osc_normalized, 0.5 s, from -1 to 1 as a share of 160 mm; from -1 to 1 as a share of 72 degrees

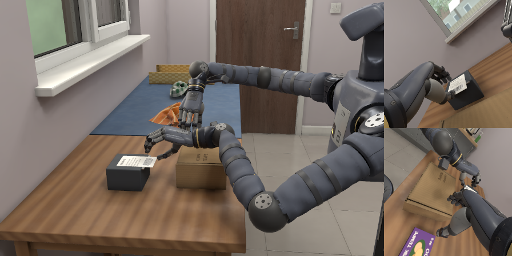R 567 -160 895, 0 2 -100, 16 99 2, 84, tips 14 -3 124, 21 97 126, 4 96 126, -12 96 122, -28 96 106. L 674 32 890, 69 0 -72, -72 0 -69, 28, tips 15 -26 124, 21 -68 125, 4 -69 125, -12 -69 122, -27 -71 109. Base. Camera 426 1117 1368, 11 -93 -34, -99 -12 -1

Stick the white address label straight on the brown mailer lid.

[0.000, 0.000, 0.000, 0.000, 0.000, 0.000, -0.22, 0.003, 0.092, 0.001, -0.001, -0.083, 0.000, 0.000, -0.093, 0.000, 0.000, -0.092, 0.000, 0.003, -0.106, 0.022, 0.026, -0.002, -0.140, 0.000, 0.000, 0.000, 0.42, 0.000, 0.000, 0.000, 0.000, 0.000, 0.000, 0.000, 0.000, 0.000, 0.000, 0.000, 0.000, 0.000, 0.000, 0.000, 0.000, 0.000, 0.000]
